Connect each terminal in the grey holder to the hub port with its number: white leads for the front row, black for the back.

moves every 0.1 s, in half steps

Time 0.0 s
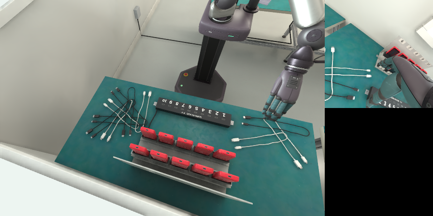C563 R598630317500600500465500406096t515488623i521606624m504606625r487607622l472604602e583538420

R499498502
R498492503
R498478503e500482500
R498460503e500464500
R499442502e500448500
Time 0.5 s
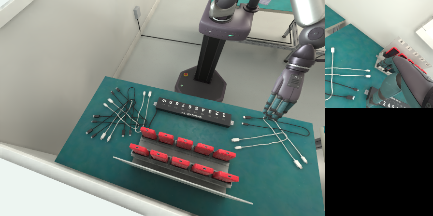C563 R597627317500600500465500406096t515488623i521606624m504606625r487607622l472604602e583536420

R499436502e500442500
R500440503e501442498
R499452504e501450496
hold
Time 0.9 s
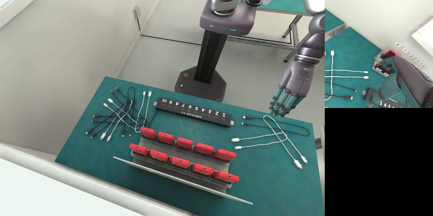C563 R598618317500600500465500406096t515488623i521606624m504606625r487607622l472604602e583527420

hold
hold
R499496502
hold
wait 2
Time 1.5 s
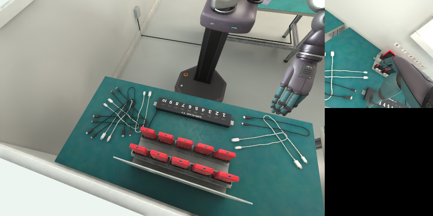C563 R598617317500600501465500406096t515488623i521606624m504606625r487607622l472604602e583525420

hold
Ri498500500m500487500r500495501
Ri496500500m500461491r500472499l501485506
Ri495500500m501444468r501440477l505454502
Rm502455454r502442452l507437477
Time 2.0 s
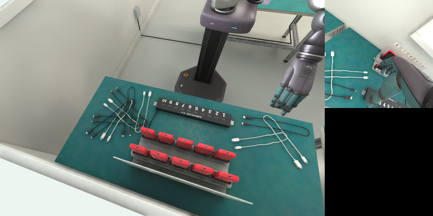C563 R598617317500600500465500406082t515488623i517606624m504565614r485572618l473584609e583525420

Ri498500500m502478461r505468448l506454454
Rr502494471l504483458
Rr500500490l501499481
Rm500500498r500500497l500502495
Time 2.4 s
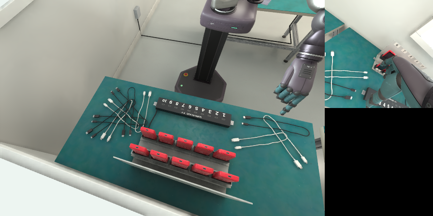C563 R598617317500600500465500406071t515488623i515605624m506543575r490540569l478538562e583525420

R492496497500496500500t500509501i500491501r500500497l501501497
R476492485497488500500t500512501i500489501
R461502469496478502500t500513501i500487500
R448532452493472502500t500510497i500487490
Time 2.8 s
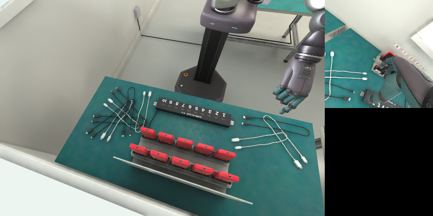C563 R595616315499600500469500405054t515499624i515593625m506544574r490540566l479539560e581525419

R442568440493472502500t500511490i500486484
R441596435494472501500t501513483i501489485
R443610433494474501500i501490492
R443616436494474501500t500511491i501490497
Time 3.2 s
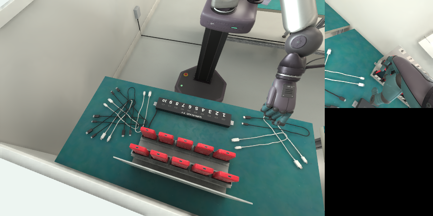C563 R587628305498600497484497401030t517515609i516576608m506544574r490540566l479539560e575533409

R446620438494476501500t500510497i501489499
R448622442493476500500t501511499i501495500
R451626444493476500500t501508500i500495500
R455630450493476500500t500499499i500497499m500500499
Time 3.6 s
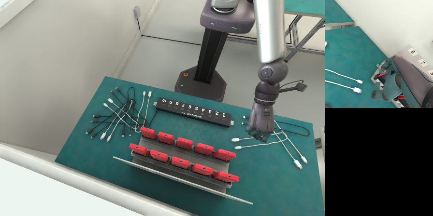C563 R579647295499600495497495400013t517527607i517567608m506544574r490540566l479539560e566546398

R460632453493476500500t500495500i500498500m500500499
R467636461494478501500t501500500m500500501
R474624471494482501500t501503500m500500501
R483586485t500504500
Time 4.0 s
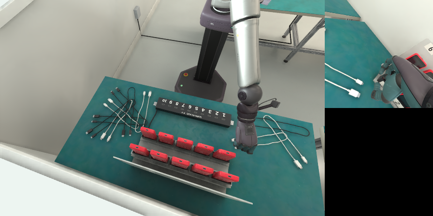C563 R574667288499600492509492401013t518526607i517565608m506543574r490540566l479539560e557564389

R492546494t500503499i501495499m500500499
Rt500509497i502490496m500500497r500500497l500500498
Rt500501500i500499500m500501500r499500500l500499500
Rt500499501i499504501m500500501r500500501l500500501
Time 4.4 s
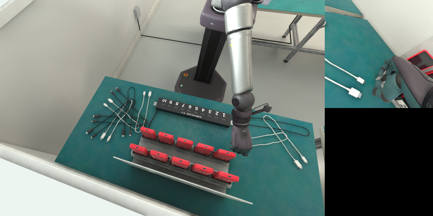C563 R573673287499600491511491401003t518532605i519558606m506544572r490540564l479539558e555569388

R498500503l500500501
hold
hold
R498498506
R498496506
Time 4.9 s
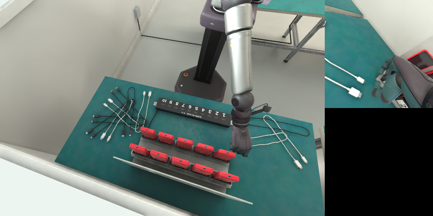C563 R573673287499600491511491401009t518529606i518564607m506543574r490540566l479539560e555569388

hold
hold
hold
R516520505500498500500
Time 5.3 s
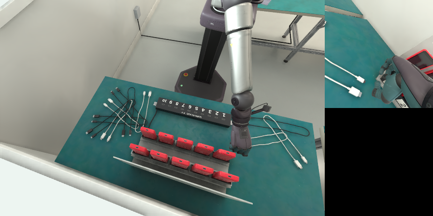C563 R573673288499600491511491401009t518529606i518564607m506543574r490540566l479539560e555569388

R534542508
R544566510
R544576510
R531570508
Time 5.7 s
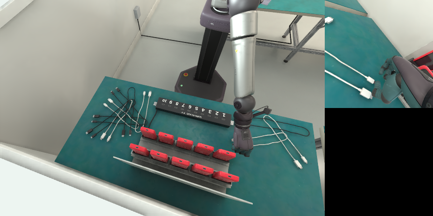C563 R579682289499600491512492401009t518529606i518564607m506543574r490540566l479539560e561573385

R518558506
R508536503
hold
hold
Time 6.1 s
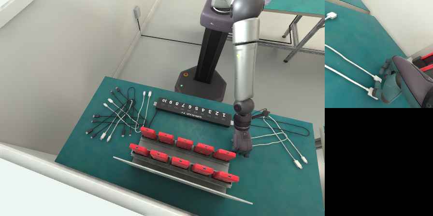C563 R580688289499600491512491401009t517530606i518564607m506543574r490540566l479539560e565577384

Rt500505500i500495500
hold
Ri501495500
Ri501495500
